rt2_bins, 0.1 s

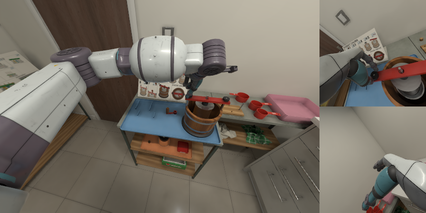R 458 -625 472, 94 29 -19, 34 -89 30, 119, tips 21 -14 152, 30 130 154, 6 130 155. L 711 -63 247, 1 4 -100, -95 -31 -2, 2, tips 6 -43 153, 40 -73 155, 9 -56 87. Base. Head 10 43. Camera 221 14 586, 72 13 -68, 17 -99 0

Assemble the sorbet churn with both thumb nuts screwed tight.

0 128 128 128 128 128 128 0 128 128 128 128 128 128 128 128 128 128 128 128 128 128 128 250 126 129 128 130 127 128 128 128 128 128 128 128 128 128
